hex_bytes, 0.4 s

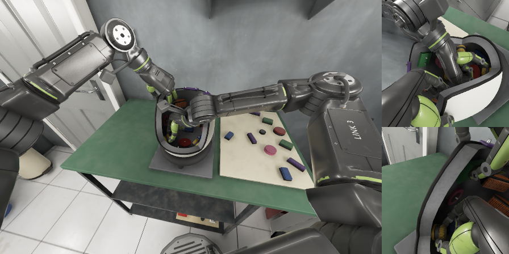R -86 374 349, -39 91 -16, -29 4 96, 12, tips 14 28 124, 15 66 125, 7 45 63, -11 43 56, -22 42 51. L -104 255 416, -12 91 40, -95 -22 23, 26, tips 9 -24 123, 26 -64 126, 3 -64 126, -10 -43 56, -22 -41 51. Base. Camera 506, 0 68 73, 100 0 0

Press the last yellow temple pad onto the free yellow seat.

800800800800800800FFF7E06B98727E3945873800800800800800800800800800800800800800800800E26800800800800800800800800800800800800800800800800800800
